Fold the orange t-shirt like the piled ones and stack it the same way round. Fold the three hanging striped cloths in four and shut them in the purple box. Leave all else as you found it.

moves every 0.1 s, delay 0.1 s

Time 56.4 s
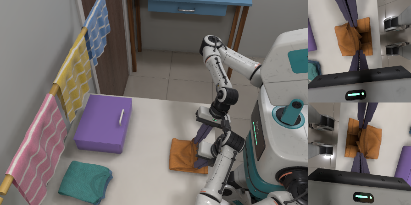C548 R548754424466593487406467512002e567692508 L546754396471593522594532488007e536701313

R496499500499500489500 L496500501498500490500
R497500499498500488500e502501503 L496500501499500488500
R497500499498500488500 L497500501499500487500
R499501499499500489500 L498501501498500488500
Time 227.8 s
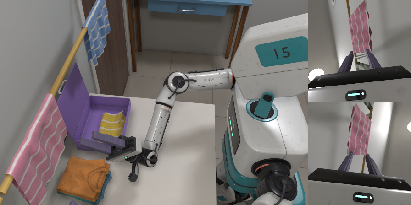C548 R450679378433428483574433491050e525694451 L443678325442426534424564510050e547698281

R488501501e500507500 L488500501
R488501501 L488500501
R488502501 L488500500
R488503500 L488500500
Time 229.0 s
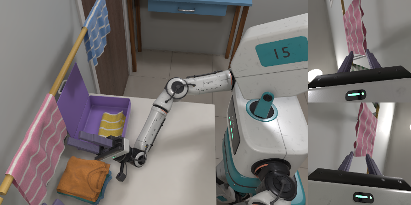C548 R441679379433428483574433491050e525699448 L435677326442426534424564510050e541698286

R491494501 L494494503
R492494501 L493495502
R494494501 L493495502
R496495500 L494495502
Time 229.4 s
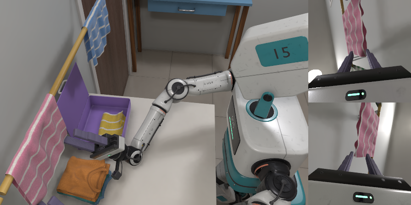C548 R437677380433428483574433491050e525698447 L432675327442426534424564510050e539698288

hold
R499499500500500500490 L499499500500500500490
R501499500 L501500500
R502499500500500500480 L501500500500500500480
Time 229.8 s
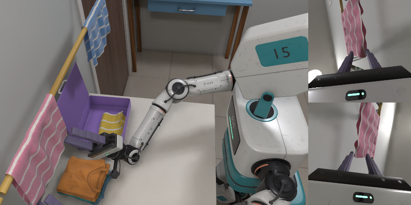C548 R436676380433428483574433491050e525698447 L431674327442426534424564510050e538697288

L502499500
R501500500500500500483 L502499500500500500488
R502499500
R502499500500500500492 L502500499500500500492
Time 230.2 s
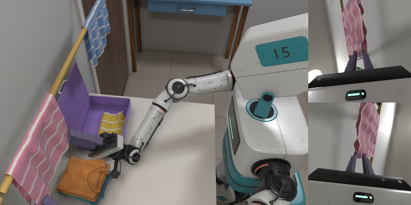C548 R437676380433428483574433491021e525698448 L432674327442426534424564510022e539697288

R502500500
R502500499500500500487 L502499500500500500487
R502499500 L502499500
R502499500 L502499500
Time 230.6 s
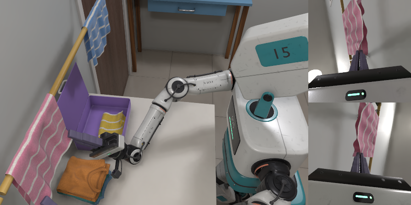C548 R438675380433428483574433491002e525697448 L433674327442426534424564510002e540697287

hold
L500500500
hold
hold
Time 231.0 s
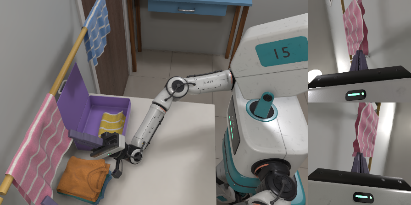C548 R438675380433428483574433491002e525697448 L433673327442426534424564510002e540697287

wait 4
Le503509496
Re499501500 Le505517495
Le506517496
Le505517497
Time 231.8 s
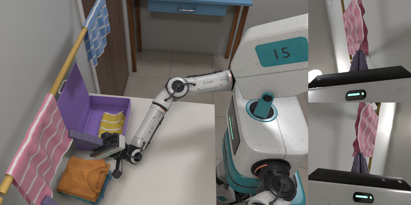C548 R438675380433428483574433491002e525697448 L433673327442426534424564510002e542702286

Le504517498
Le504517499
R500499500 Le503516500
Le504516500
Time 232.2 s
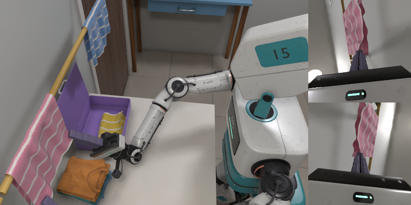C548 R438675380433428483574433491002e525697448 L433673327442426534424564510002e543710285

Le503517501
Le503517502
Le503517503
Le502517504
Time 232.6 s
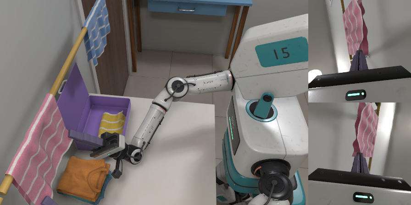C548 R438675380433428483574433491002e525697448 L433673327442426534424564510002e545717286

Le502516504
Le502516505
Le502517506
Le501517507
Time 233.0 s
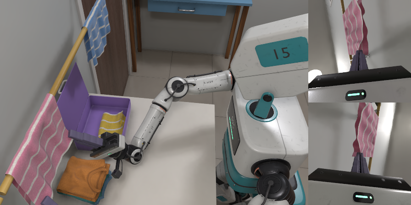C548 R438675380433428483574433491002e525697448 L433673327442426534424564510002e545725288

R501500500 L501500500e502515506
R504498500500500498500 L504498499500500497500e508507497
R508496501500500495500 L507496499500500495500
R511494501500501495500 L509495498499500494500
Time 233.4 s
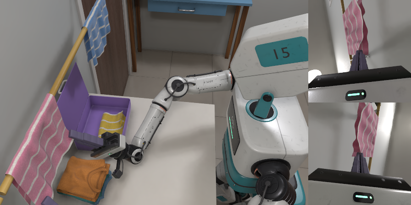C548 R439675380431430483572431491002e524695451 L434673327440428534426567510002e549728287

R511493500499500495500 L509495498499500494500
R510494499499500495500 L508495498499500494500
R511493500499500495500 L509494498499500494500
R511492500499500494500 L510494498499500493500
